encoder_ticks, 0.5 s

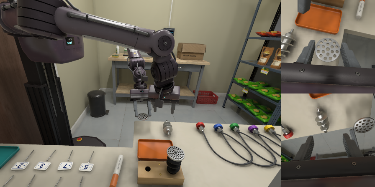R joints 93 37 -106 61 -62 26 34, 641 -221 932, 11 39 -91, -99 10 -8, 60. L joints 88 5 -124 74 -8 5 -86, 552 -183 873, 22 -71 -67, -96 -29 -1, 53. Torso joints 741. Camera 597 -714 1220, -11 91 -41, 99 14 5
3104,2468,847,2740,1346,2345,2438,60,3049,2099,637,2892,1954,2102,1072,53,741

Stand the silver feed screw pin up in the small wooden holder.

3004,2363,812,2570,1461,2394,2323,60,3180,2182,637,3019,1948,2235,1034,43,740
